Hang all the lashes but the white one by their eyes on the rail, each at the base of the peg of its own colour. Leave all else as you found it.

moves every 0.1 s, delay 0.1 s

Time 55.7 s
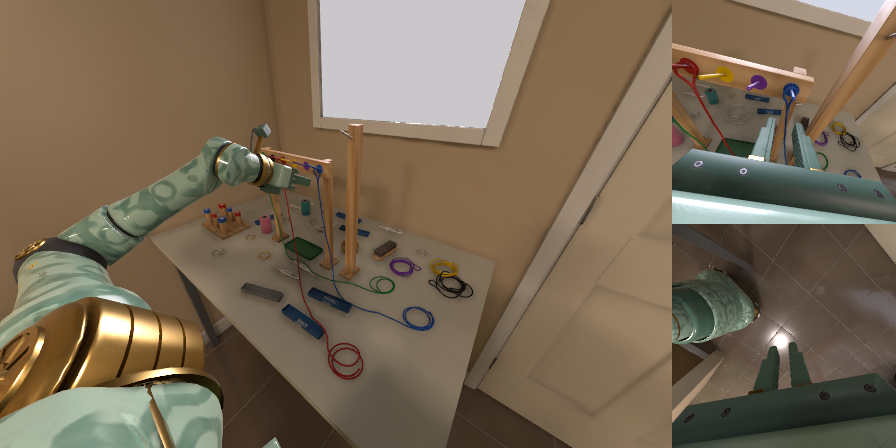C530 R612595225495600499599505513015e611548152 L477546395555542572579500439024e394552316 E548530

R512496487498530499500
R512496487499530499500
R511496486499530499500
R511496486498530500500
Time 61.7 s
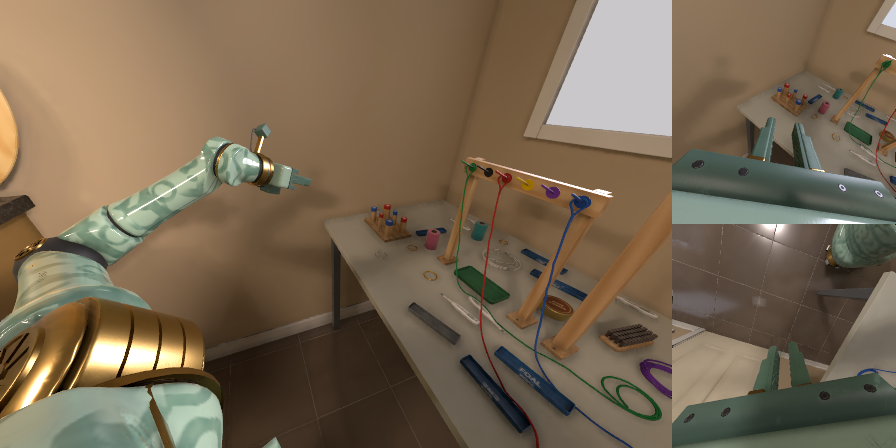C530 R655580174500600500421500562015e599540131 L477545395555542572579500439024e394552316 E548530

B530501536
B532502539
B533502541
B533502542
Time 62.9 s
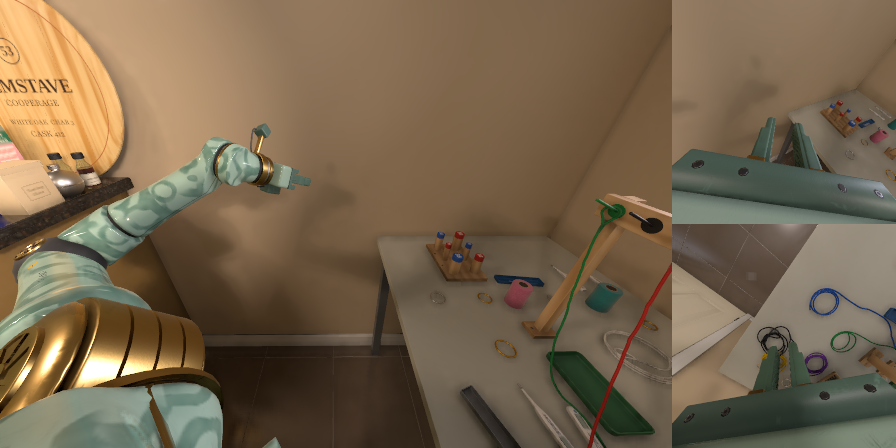C530 R655580174500600500421500562015e598540131 L477546395555542572579500439024e394552315 E548530

B518500523
B514500518
B510500513
B506500507
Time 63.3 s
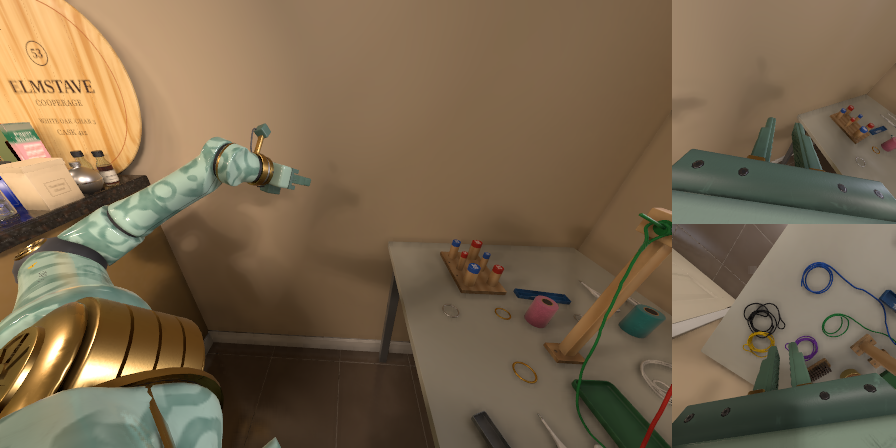C530 R655579174500600500421500562015e599540131 L477546395555542572579500439024e394552315 E548530

hold
hold
hold
hold
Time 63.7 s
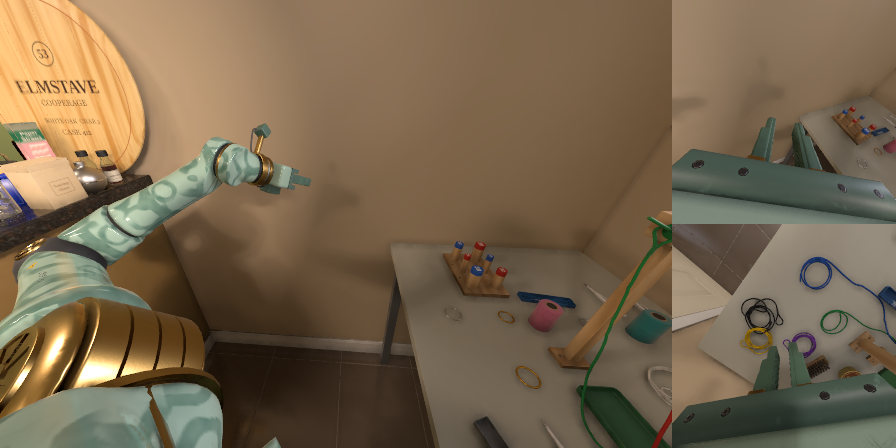C530 R655579174500600500421500562015e599540131 L477546395555542572579500439024e394552316 E548530

hold
E491500
E471499
E442497
E411496
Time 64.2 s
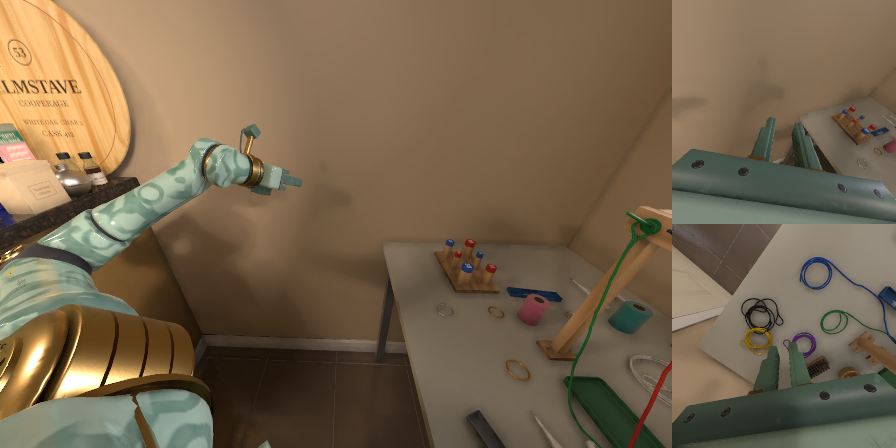C530 R659579189500600500416500554015e608540141 L461546392548542577585500447024e386552305 E542530

E382494
E359493
E343493
E336493
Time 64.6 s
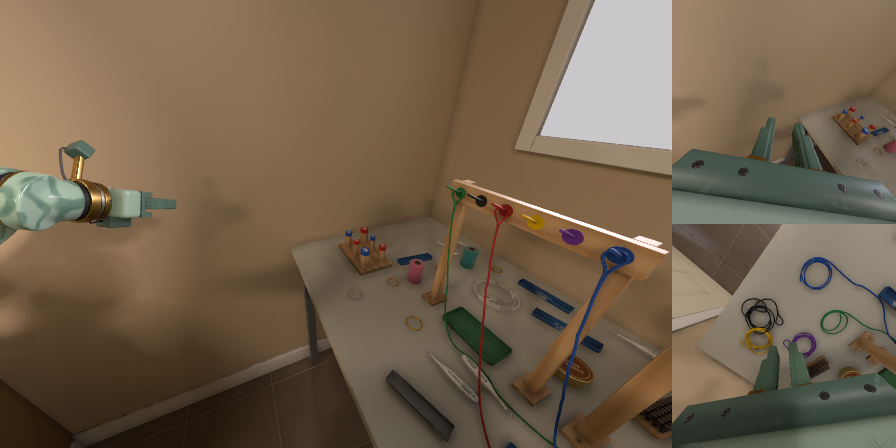C528 R656580278500600500400500502015e637541209 L381546348501542591600500499024e362553234 E511528

E338493
E349493
E367493
E392495
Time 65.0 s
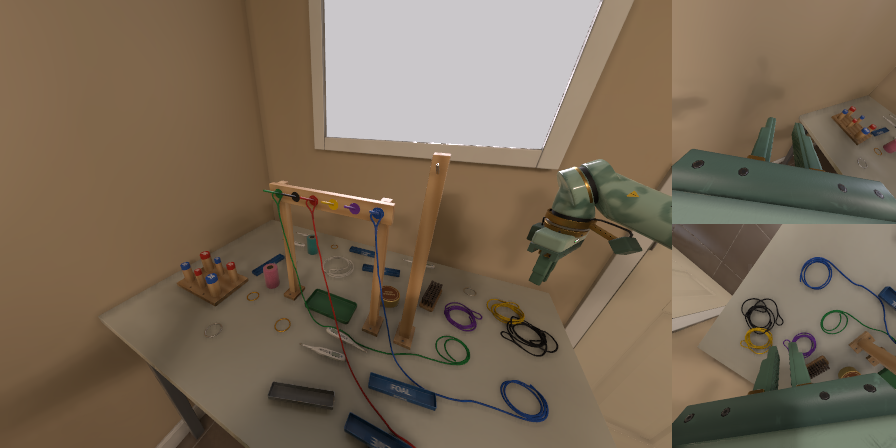C527 R592581363500600500420500441015e619541297 L332547250445542572580500561024e386554148 E473527

E424496
E457498
hold
hold
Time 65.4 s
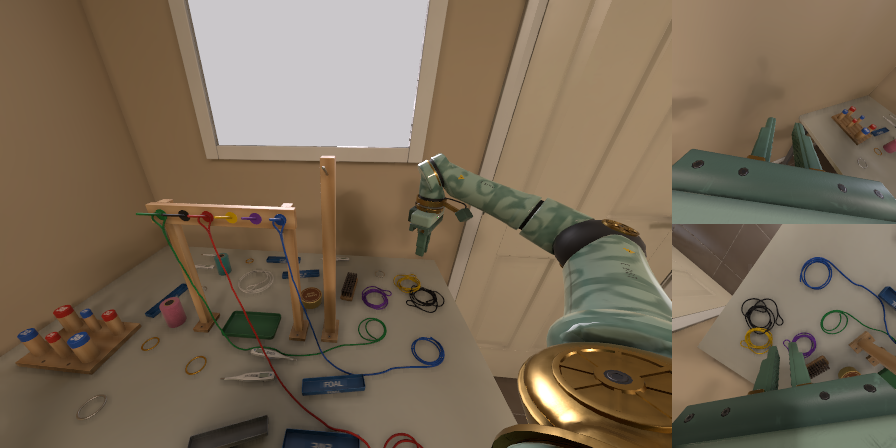C526 R554581382500600500438500422015e597542325 L331547206428542556561500579024e410554122 E458526

hold
hold
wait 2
R492512508498500501500
R483525517497501503500
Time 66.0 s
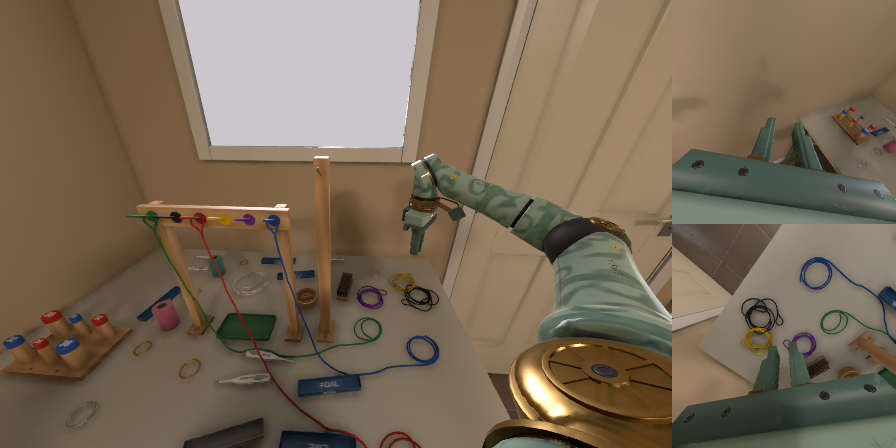C526 R551583383500600499438499422015e595543327 L332547205428542555561500579024e411554122 E458526

R474537525496501504500
R470543529496501504500
R467546531
R467547532
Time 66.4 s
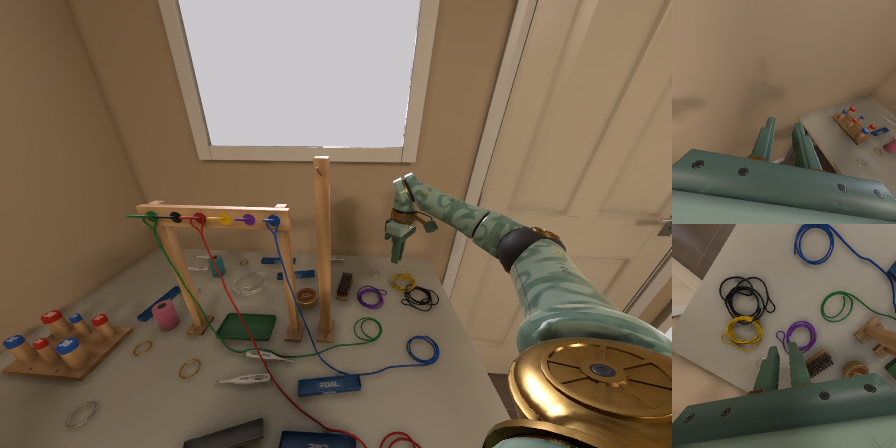C526 R539600394495600493437491423015e579553336 L332547204428542555561500579024e411554121 E458526

R468547531503500499500
R470545529505500497500
R476536524506499496500e457511508
R483525518505499496500e466505504
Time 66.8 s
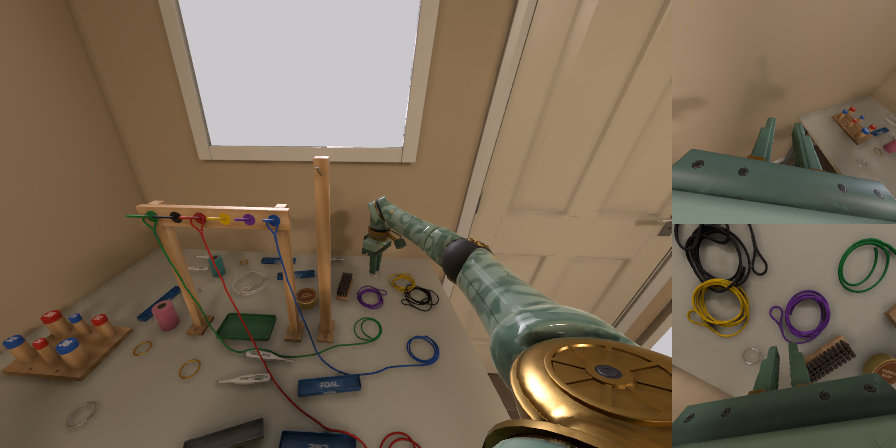C526 R528617405497600496437495422015e563560340 L332547204428542555561500579024e411554121 E458526

R491512510504499498500e483502502
hold
hold
R501500500
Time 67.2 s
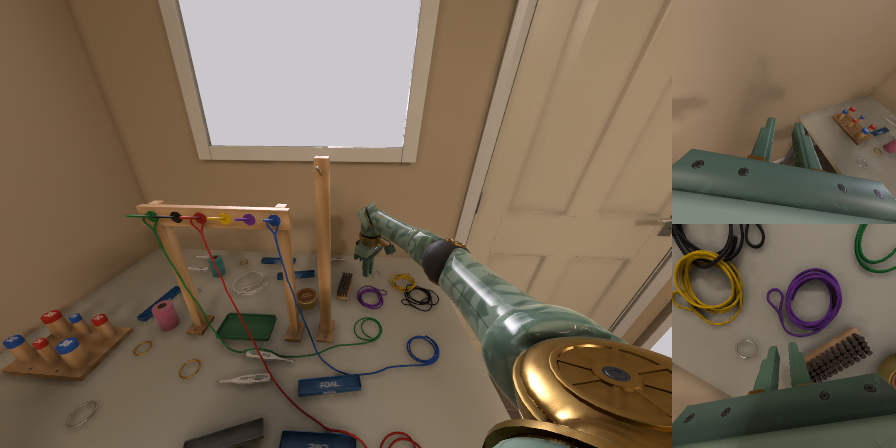C526 R525622408500600500438500422015e554561342 L332547204428542555561500579024e411554121 E458526

R500501500500499501500
R500503499501494505500
R500505498502488509500
R501507497503483512500
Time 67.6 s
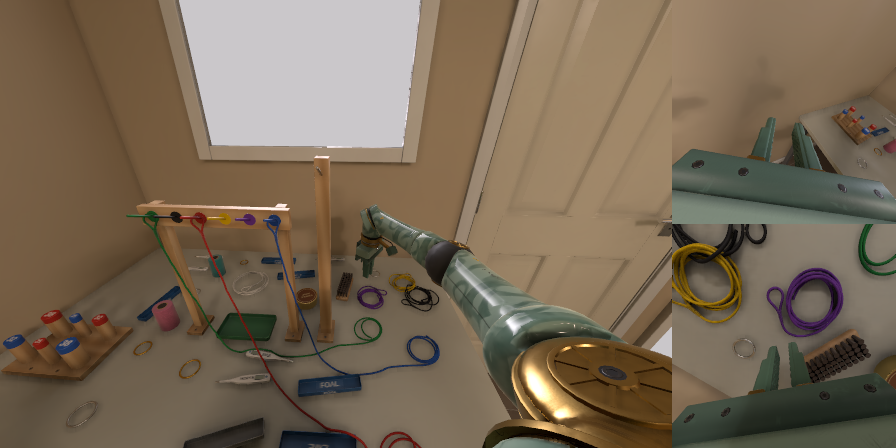C526 R525623408493600501445497416015e557562341 L332547204428542555561500579024e411554121 E458526

R501507497504480515500
R501507497505479516500
R501507497506479515500
R501506498506483513500
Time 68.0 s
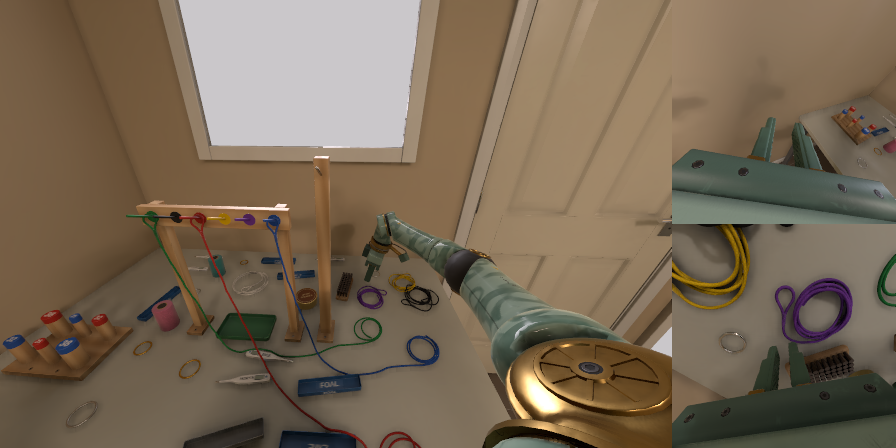C526 R525626407474597502470494405015e564565339 L332547204428542555561500579024e411554121 E458526

R501505498505488510500
R500506499503494505500
R500507499
R500507500
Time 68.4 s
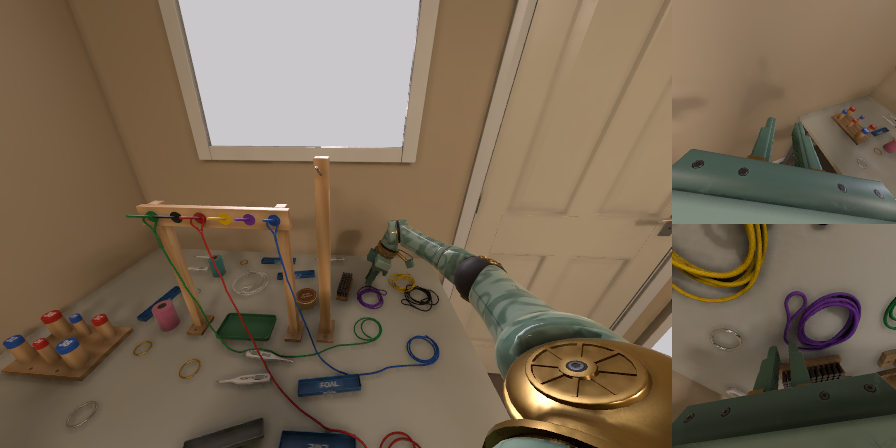C526 R525629406463593503485497401015e569568336 L332547204428542555561500579024e411554121 E458526

R500507500
R500508500
R500508499
hold
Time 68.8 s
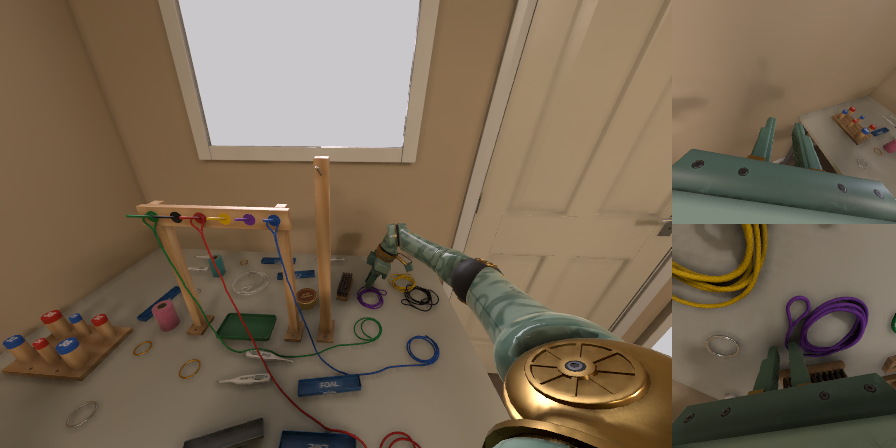C526 R525632406463593503484497401015e568569336 L332547204428542555561500579024e411554121 E458526

hold
hold
R503502498499506496500
R506502496499512492500
R509502493498518489500
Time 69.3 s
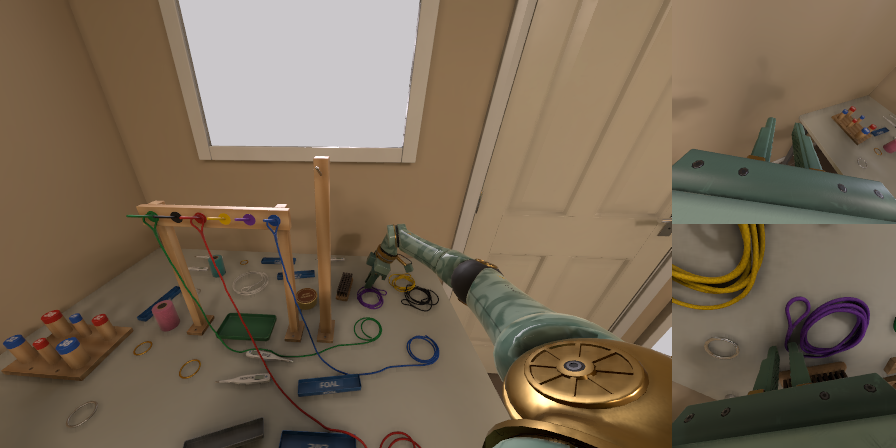C526 R525632406465593504481498402015e568569336 L332547204428542555561500579024e411554121 E458526

R511502492497520487500
R511502494494520485500
R509503495491518484500
R507502497492514486500
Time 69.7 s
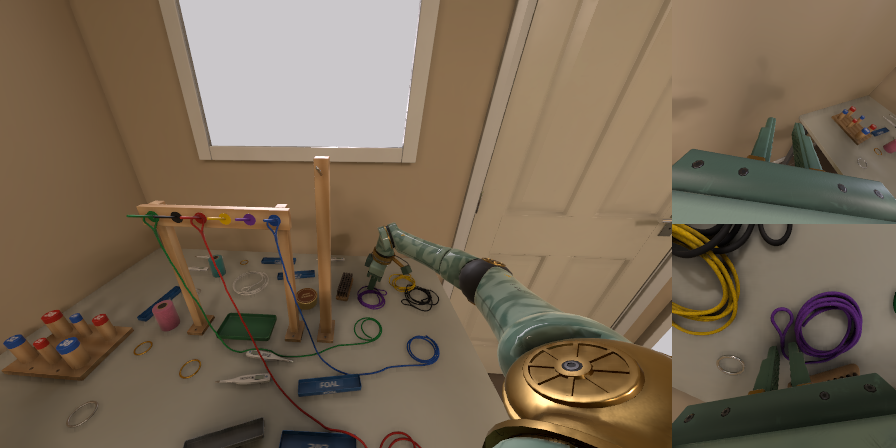C526 R529633404487599506453499412015e568567337 L332547204428542555561500579024e411554121 E458526

R506501497495510490485
R504501498498506494500
R501501499499502498500
hold
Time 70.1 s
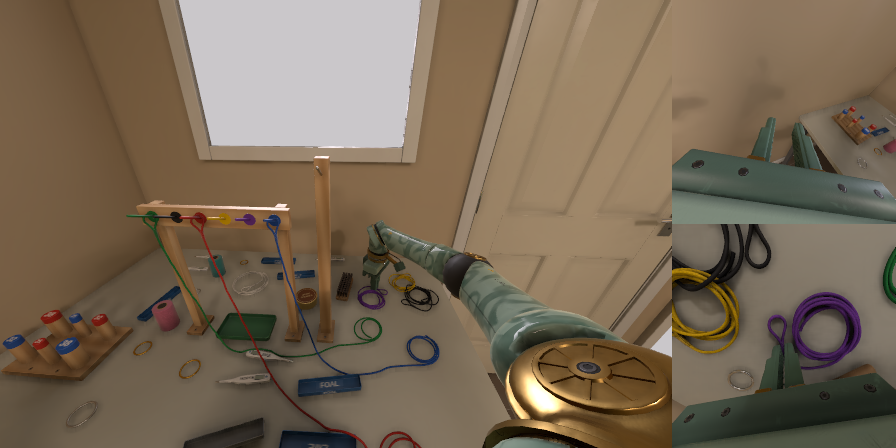C526 R531633403500600501442501419003e563567338 L332547204428542555561500579024e411554121 E458526

R500498500
R500488500
R500476500
R499473499
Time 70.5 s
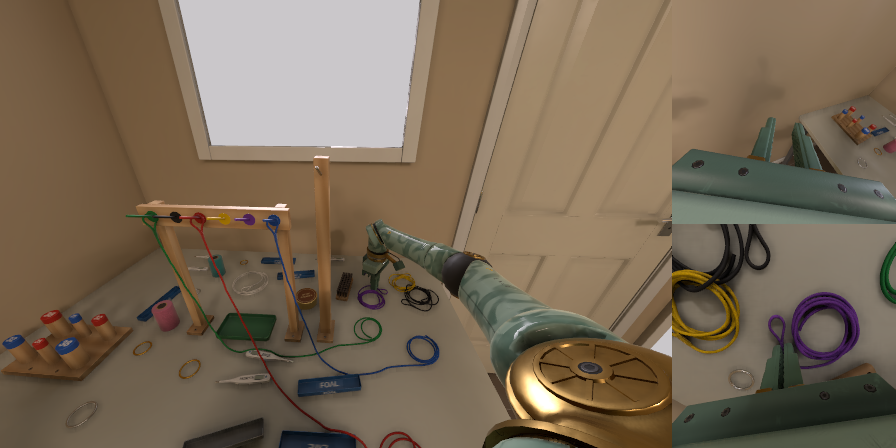C526 R531630402500600500442500419003e565564338 L332547204428542555561500579024e411554121 E458526

R500477499
R500487500
R500495500
hold
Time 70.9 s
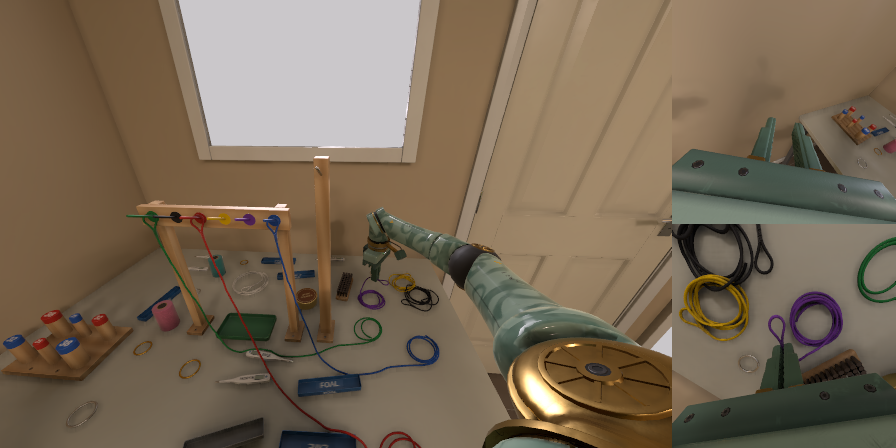C526 R531622403500600500442500418003e566562339 L332547204428542555561500579024e411554121 E458526

hold
R497488488500494498500
R494476475500488496500
R493467462500483494500
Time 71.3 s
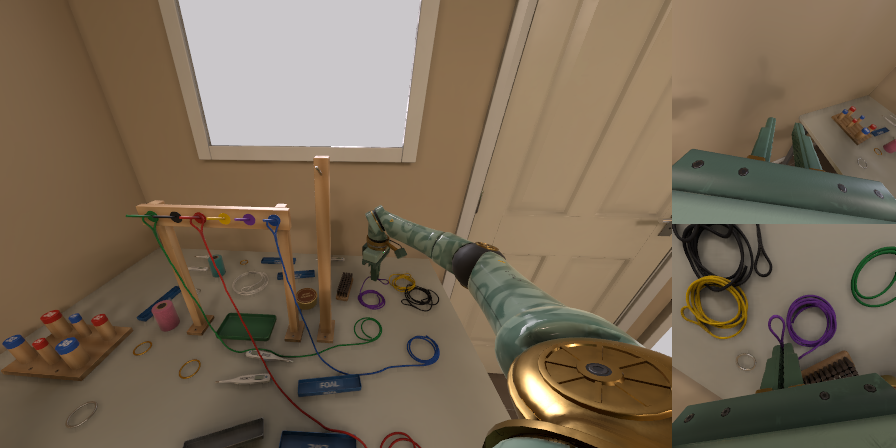C526 R529618398503600501449503414003e571560338 L332547204428542555561500579024e411554121 E458526

R491463454501480493500
R490461451503478494500
R489461450504478496500
R488462450506478497500
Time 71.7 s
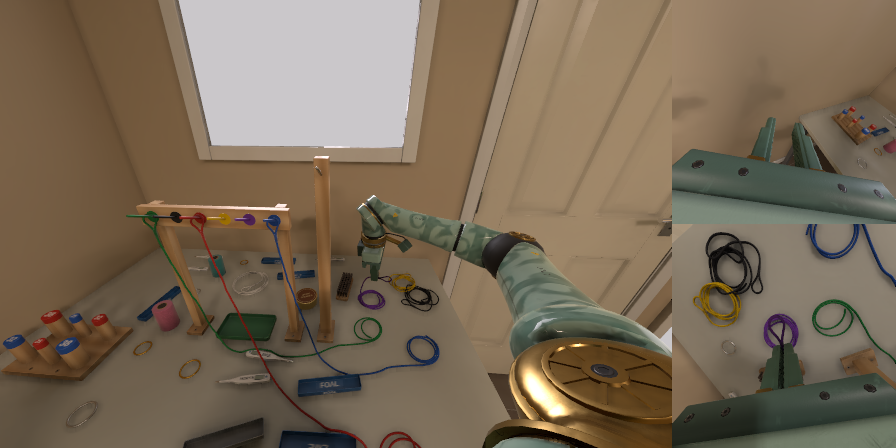C526 R525602378509599509478511403003e582552335 L332547204428542555561500579024e411554121 E458526

R486464450507477498500
R483465451509476500500
R479465451510475501500
R474468453509474501500
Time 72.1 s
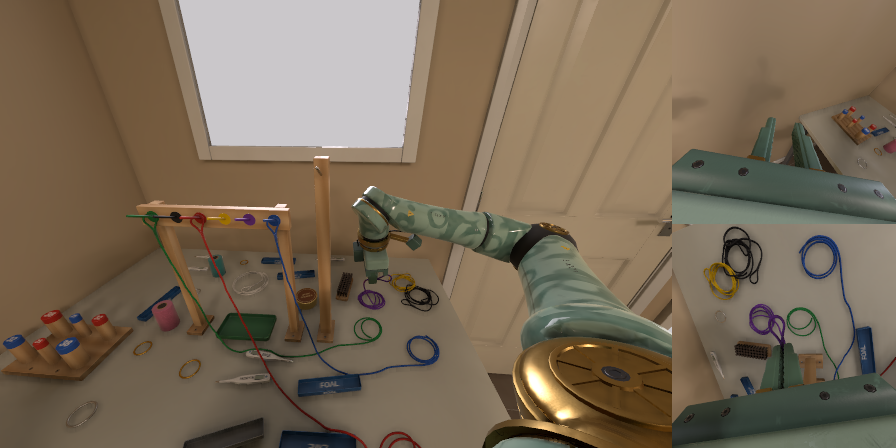C526 R520588360506597524507523403003e587547332 L332547204428542555561500579024e411554121 E458526

R468470457508472500500
R460473462507471499500e468495518
R454475466505470497500e458485521
R451477471504470494500e450474520
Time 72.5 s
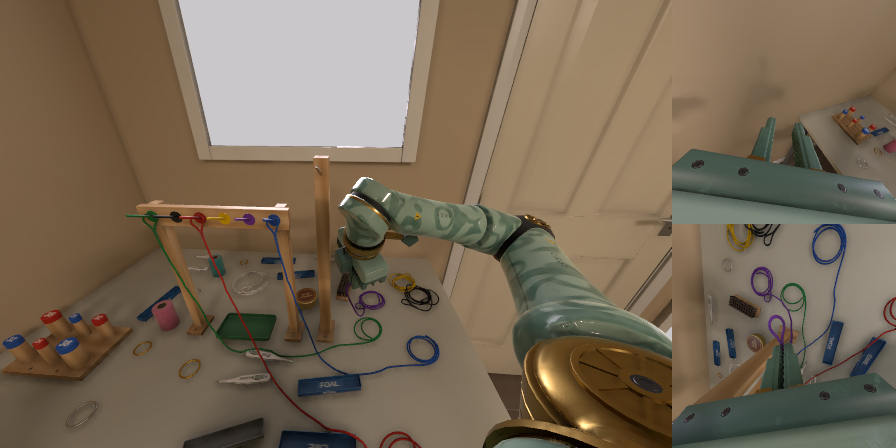C526 R503575341493593535549534420003e575543339 L332547204428542555561500579024e411554121 E458526

R451477474505471492500e447466516
R452478478508473490500e444459510
R454478481511474488500e443452502
R457477483513476486500e444449493
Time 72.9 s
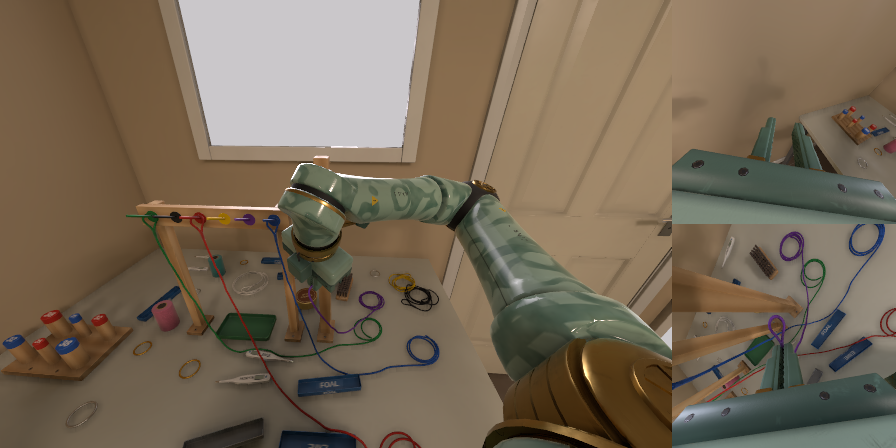C526 R483566332492590543581531450003e551527343 L332547204428542555561500579024e411554121 E458526

R460477485515478486500e445450485
R462478487518482485500e445450476
R463475489520485485500e447448467
R467475491522488484500e450451458
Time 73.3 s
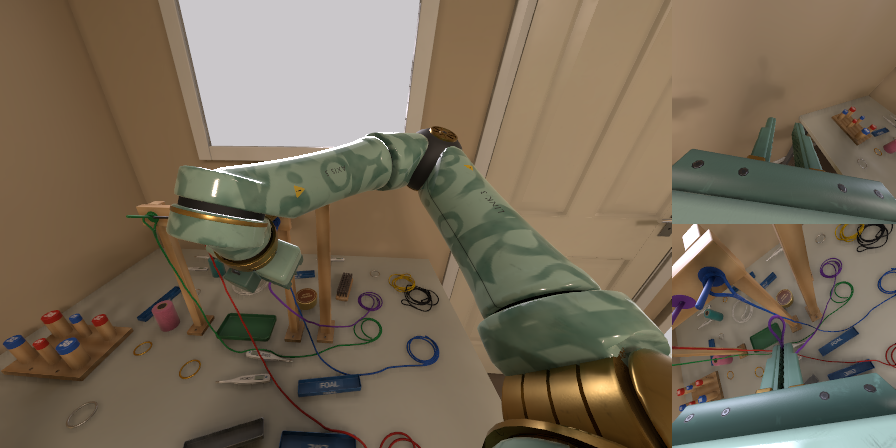C526 R469558327496580560595521477003e534510337 L332547204428542555561500579024e411554121 E458526

R469473495524491485500e454454451
R472472499526494486500
R475471503526496488500
R483479512518498492500
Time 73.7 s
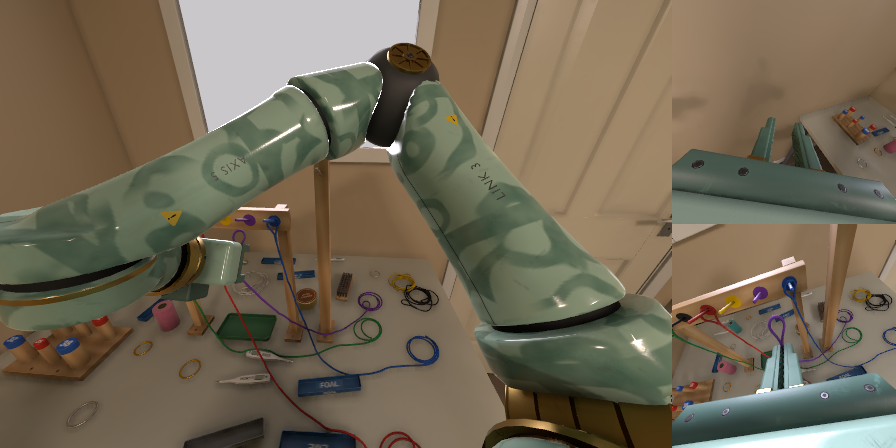C526 R455546325504550586600503494003e510489312 L331548205428542555561500579024e411554121 E458526

R492489519510499496500
R499497515
R501499506
hold
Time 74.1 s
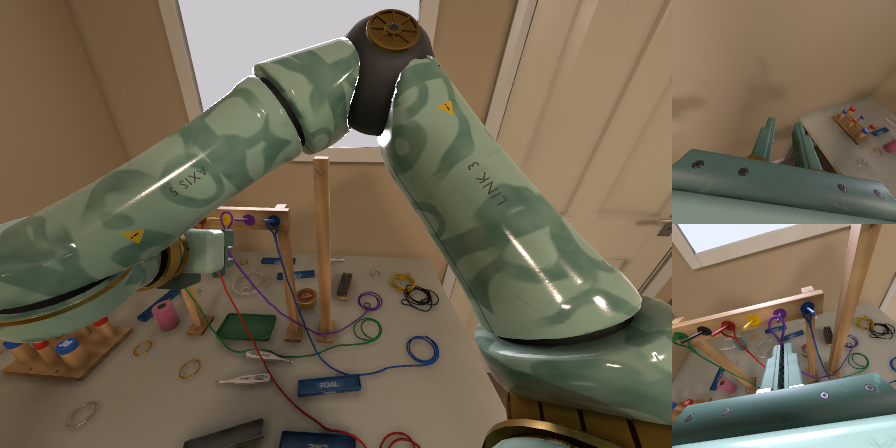C526 R452543331505542591600500495003e509488309 L331548204428542555561500579024e411554121 E458526

hold
hold
hold
hold
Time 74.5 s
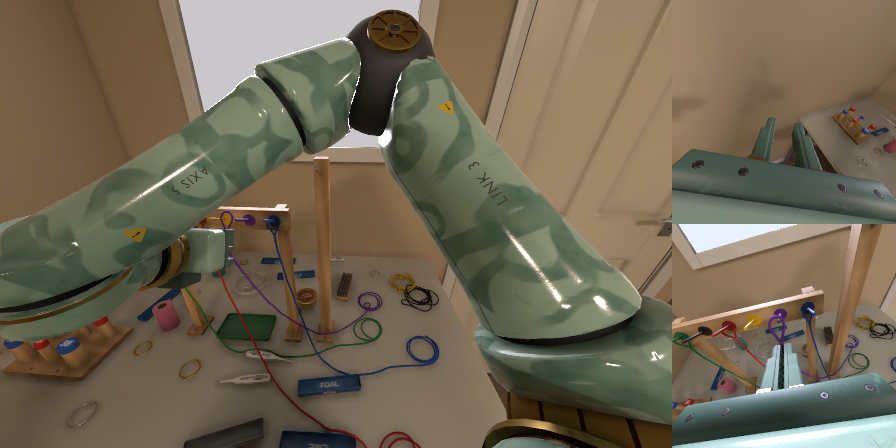C526 R452543331504542590600500495003e509488310 L331548205428542555561500579024e411554121 E458526

hold
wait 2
R501504507
R501508514
R502509517
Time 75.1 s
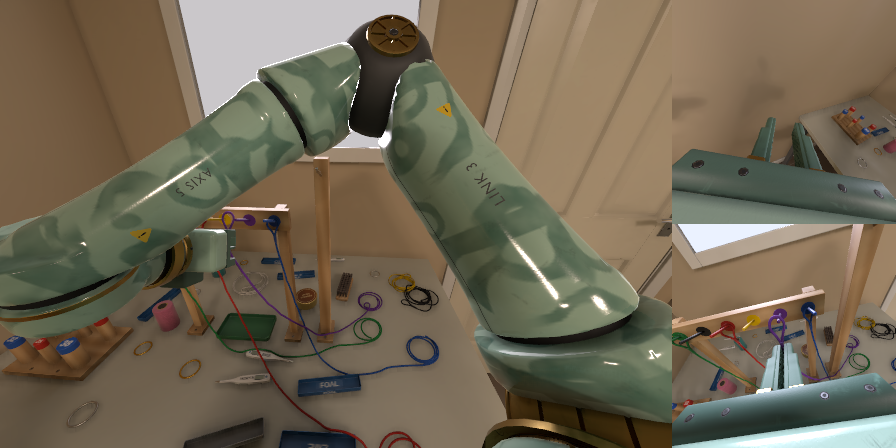C526 R452545333505542590600500495003e509489312 L331548205428542555561500579024e411554121 E458526

R502507515
R502506514
R502507515
R502508518
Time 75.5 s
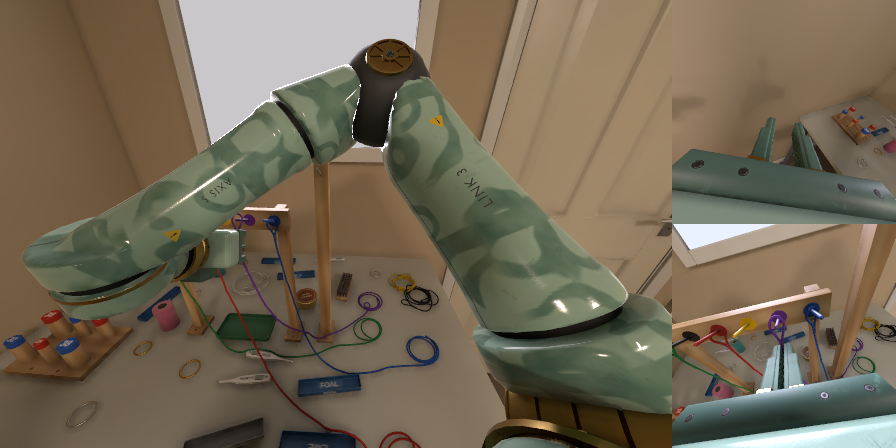C526 R453548340505542590600500495003e511492316 L331548205428542555561500579024e411554121 E458526

R502510519
R502510516
R501509511500500500521
R501506505
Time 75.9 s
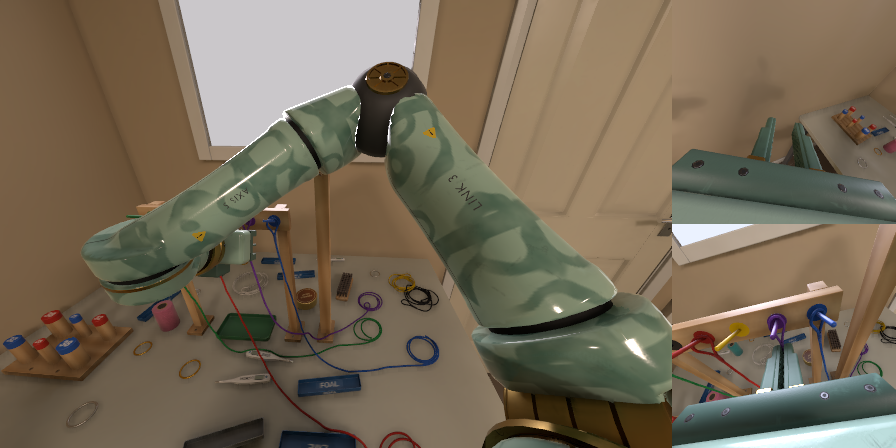C526 R453552347505542590600500495005e512495319 L331548205428542555561500579024e411554121 E458526

hold
hold
R500499499
hold
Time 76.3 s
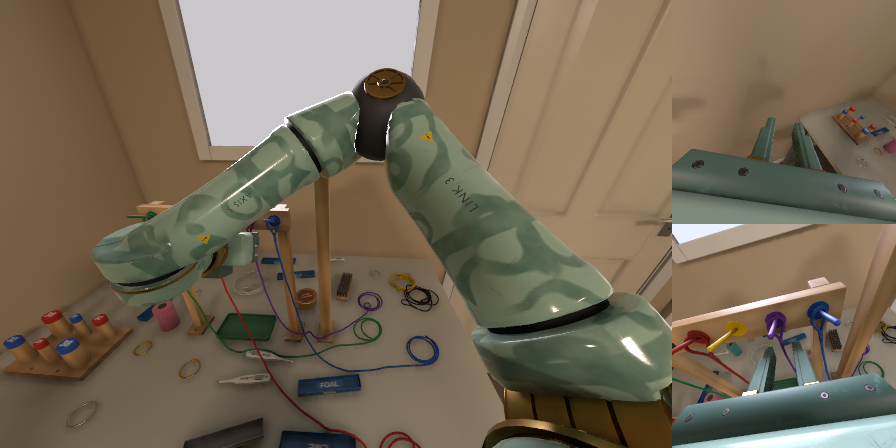C526 R453553347505542590600500495024e512496320 L331548205428542555561500579024e411554121 E458526

hold
hold
hold
hold
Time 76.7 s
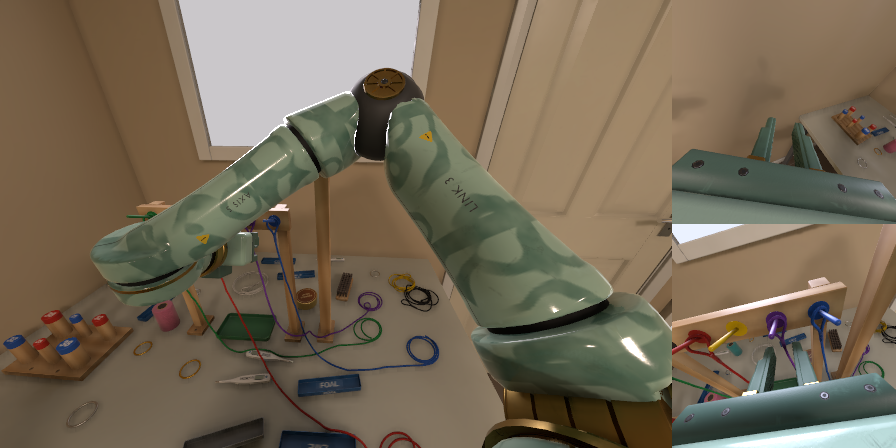C526 R453552347505542590600500495024e512496320 L331548205428542555561500579024e411554121 E458526

hold
hold
hold
hold
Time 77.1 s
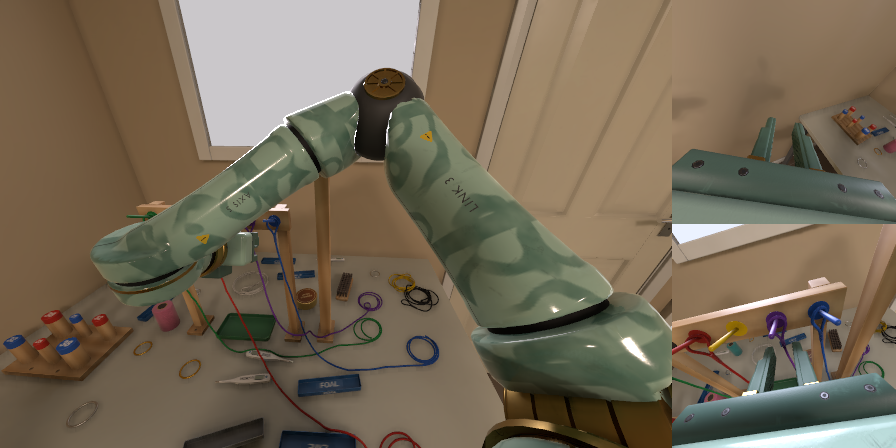C526 R453552347505542590600500495024e512496320 L331548205428542555561500579024e411554121 E458526

hold
hold
hold
hold
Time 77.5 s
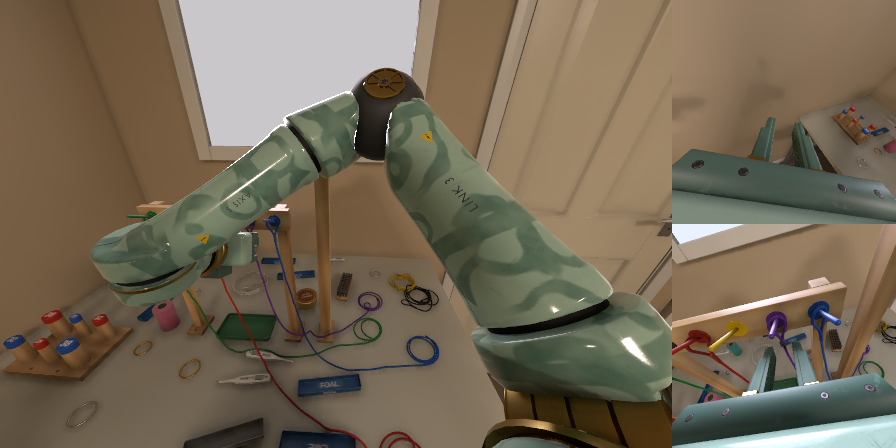C526 R453552347505542590600500495024e512496320 L331548205428542555561500579024e411554121 E458526

hold
hold
R500493485
R503490472499500499490
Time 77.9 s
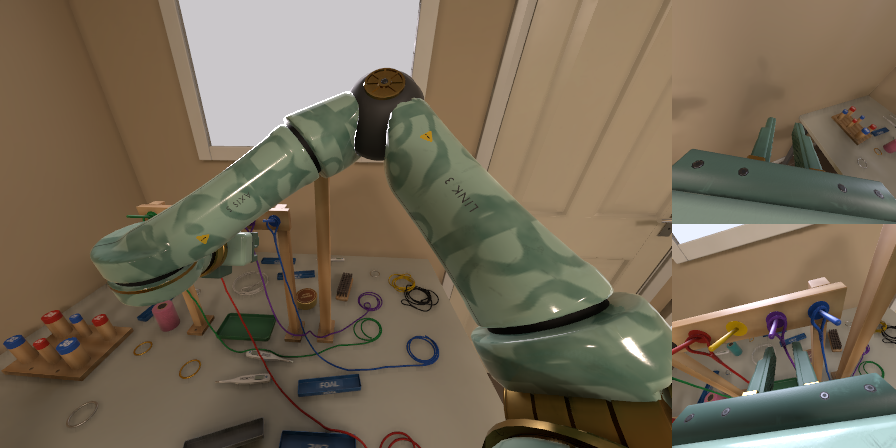C526 R453552345505543590600500495024e511495318 L331548204428542555561500579024e411554121 E458526

R521502474493498495500
R542520485487497490500
R556531498483498489500
R560534505482499491500
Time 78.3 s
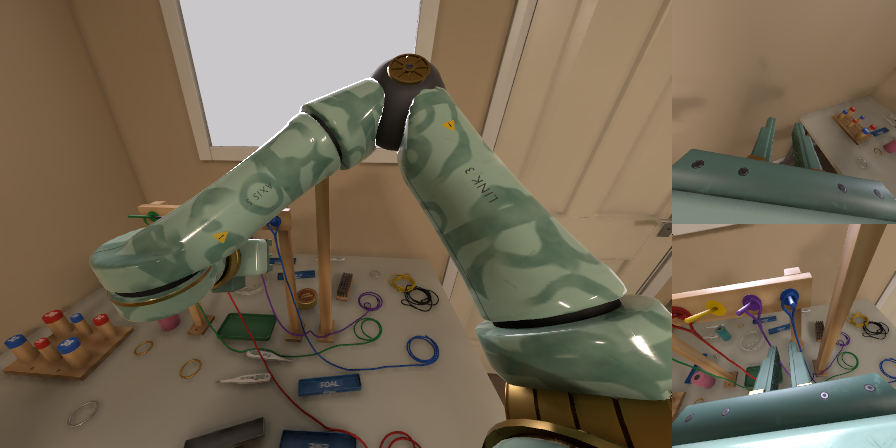C526 R465556338506552585600490499014e517493320 L331548205428542555561500579024e411554121 E458526

R560533507481500494500
R561532507481502496500
R562531509480505498500
R561531511478507500500
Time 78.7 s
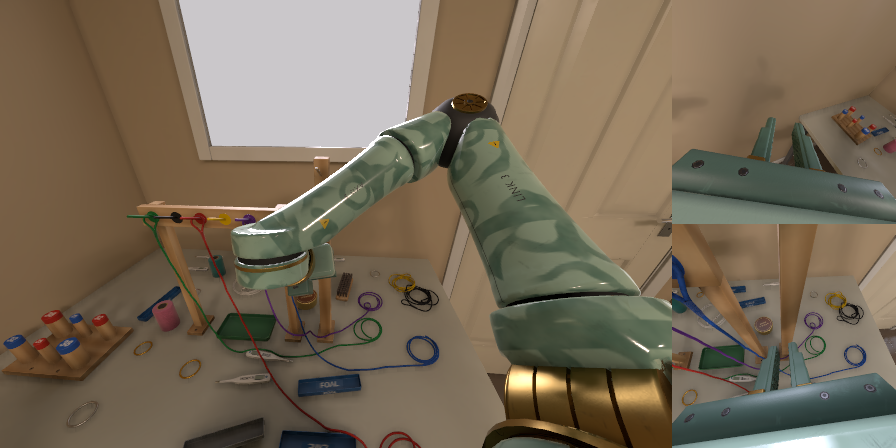C526 R493571342513575565598482501014e548504335 L331548205428542555561500579024e411554121 E458526

R558532513476508501500
R555534516475506500500e574551498
R552535519474501499500e566558491
R550536521474496498500e555556486
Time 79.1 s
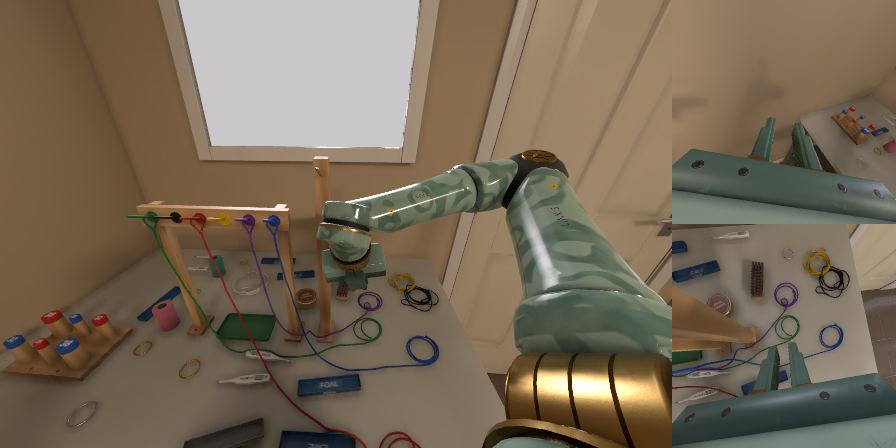C526 R516584349516593533598483501014e579525334 L332547204428542555561500579024e411554121 E458526

R549536523476491499500e544547482
R548536525478487502500
R548535525482483505500
R548534526486480507500
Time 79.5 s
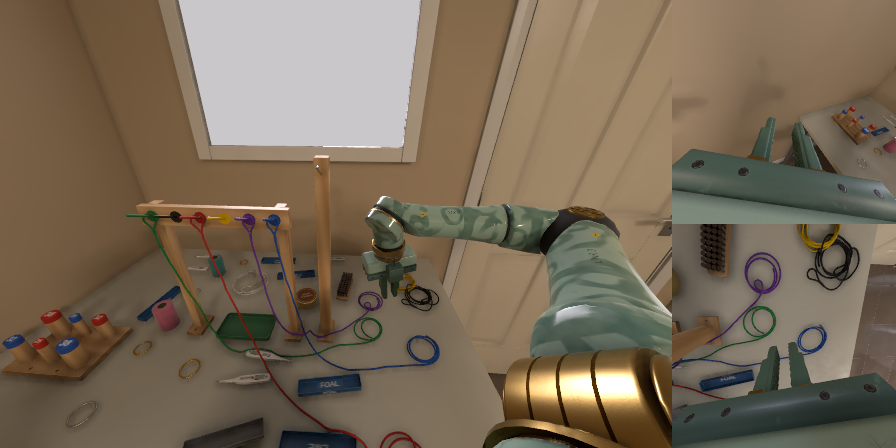C526 R536599359510599504597489524014e596541326 L332547204428542555561500579024e411554121 E458526

R549534526492478508500e522518479
R549533525496476508500e519511481
R547533523500475505500e514508484
R543532520503475503500
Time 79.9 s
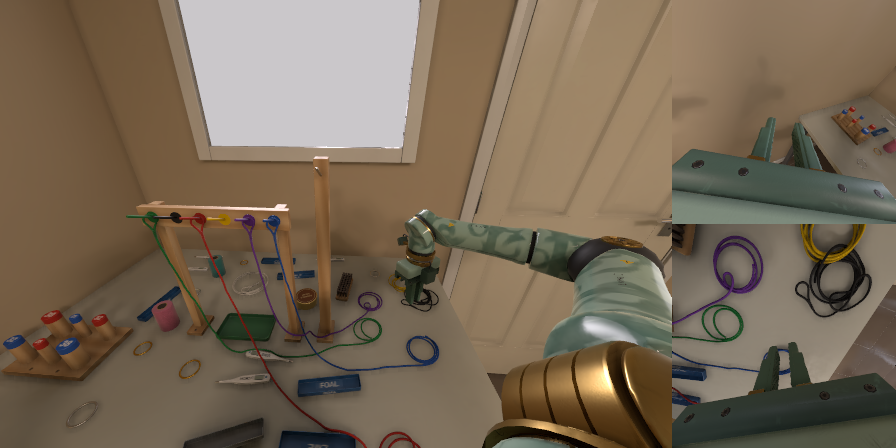C526 R556614370500600496583502555014e604548318 L332547204428542555561500579024e411554121 E458526

R534527516503478501500
R526520511503483499500
R514510506503490499500
R505503502
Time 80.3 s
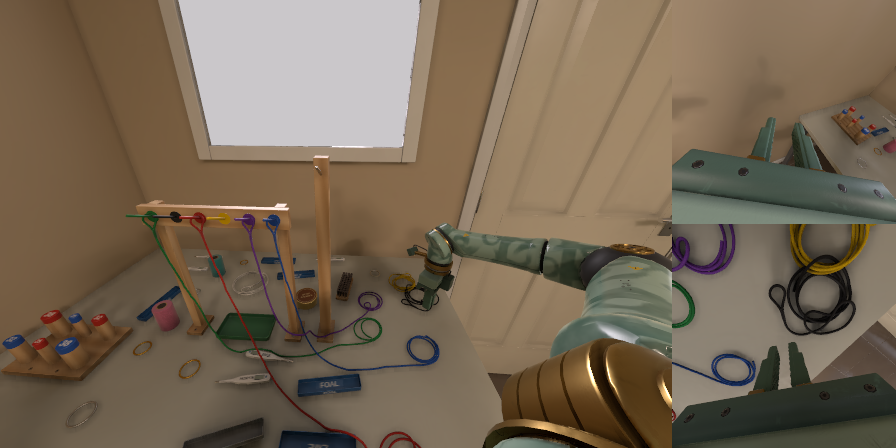C526 R567623374499600500567501574014e606548315 L332547204428542555561500579024e411554121 E458526

hold
hold
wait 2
R499499501
hold
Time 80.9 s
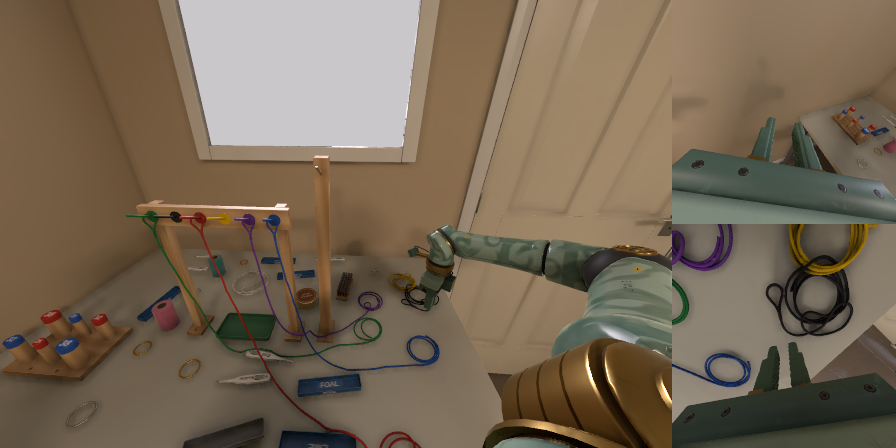C526 R567622375500600500567500574014e606548315 L332547204428542555561500579024e411554121 E458526

hold
hold
R499504502500492499500
R498508505501484499500
R497511508501478499500
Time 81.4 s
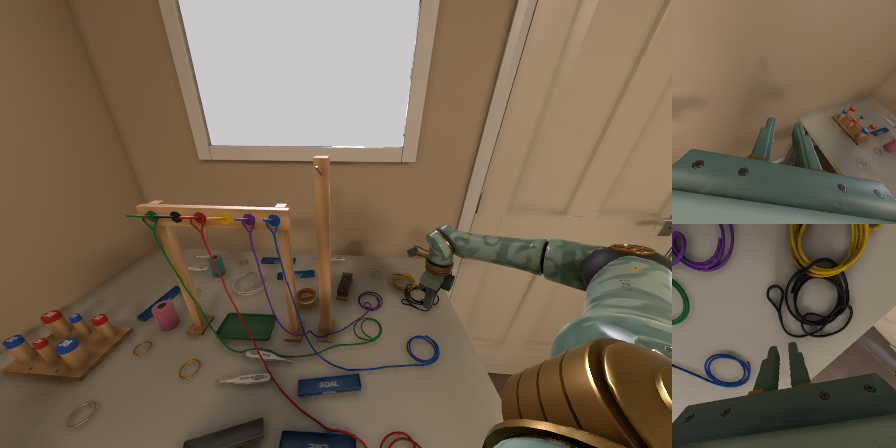C526 R566624375500600500561499579014e604548317 L332547204428542555561500579024e411554121 E458526

R497512508501476499500
R498510507501479499500
R498508505501484500500
R499507502501491500500
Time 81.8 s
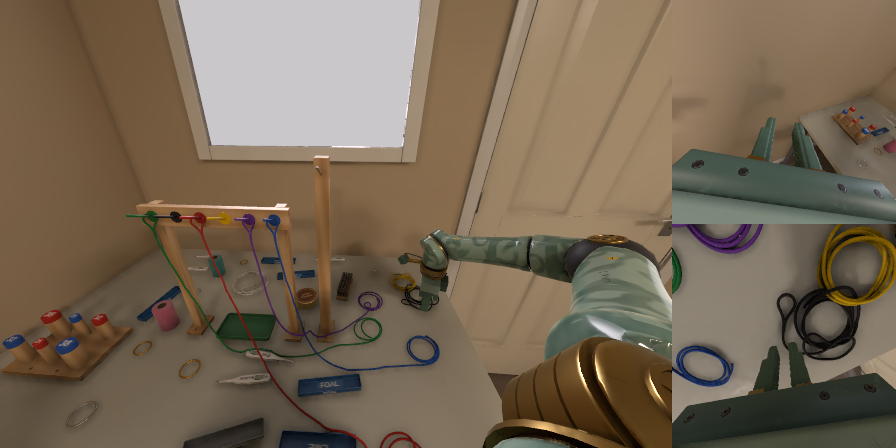C526 R565628378501600502536498593014e602546320 L332547204428542555561500579024e411554121 E458526

R500506501
R500506500
R500507500
R501508500
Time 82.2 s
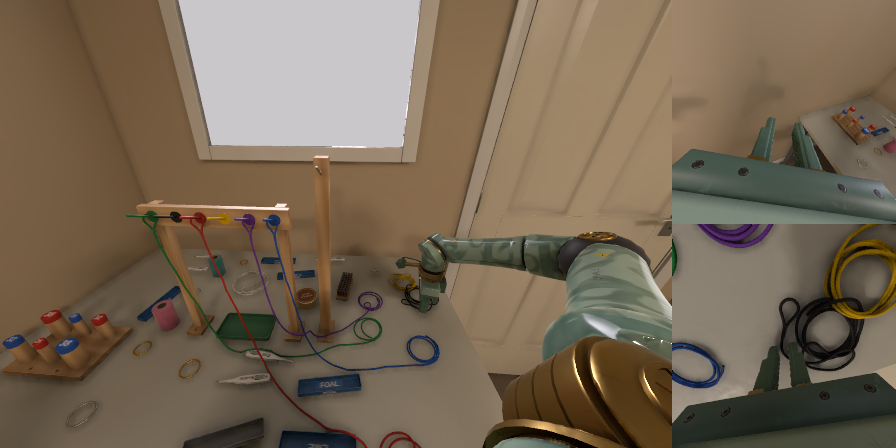C526 R565631379501600503529497596014e600546322 L332547204428542555561500579024e411554121 E458526

R501507500
hold
hold
hold
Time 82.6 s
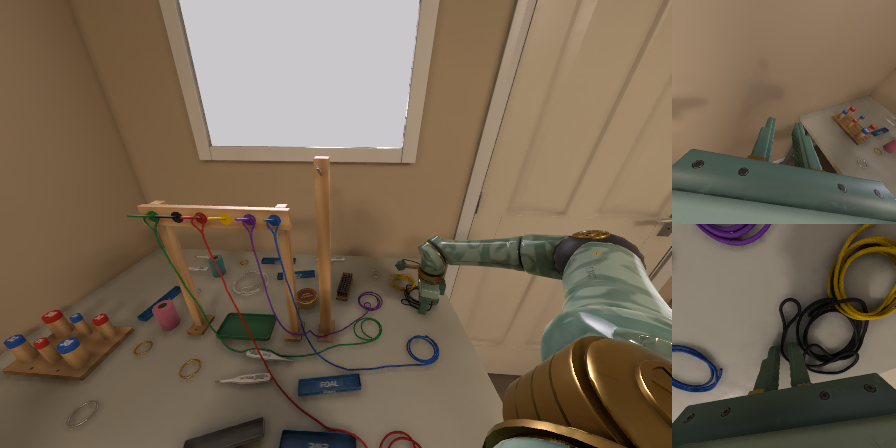C526 R565632380501600503529497596014e600546323 L332547204428542555561500579024e411554122 E458526

R498504502499508500500
R495503504499516500500
R491501506499522501500
R489500507499525501500
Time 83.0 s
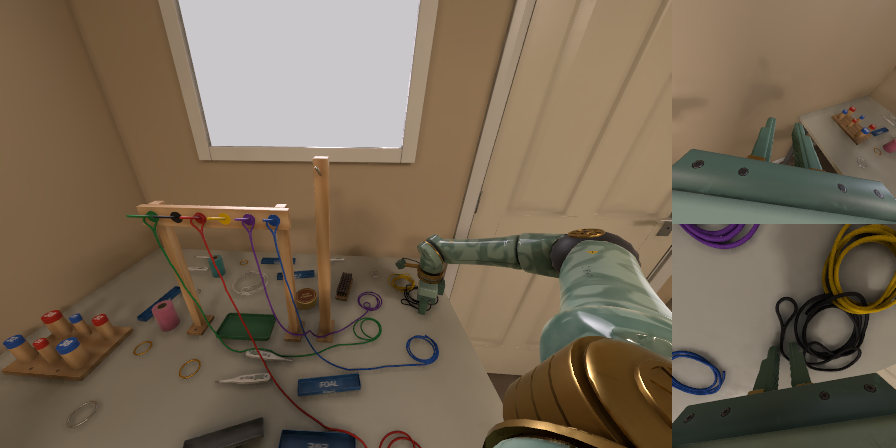C526 R564632380501600501542499591014e597546325 L332547204428542555561500579024e411554122 E458526

R491500505500522500500
R494500503500516500486
R497500502501509500500
hold
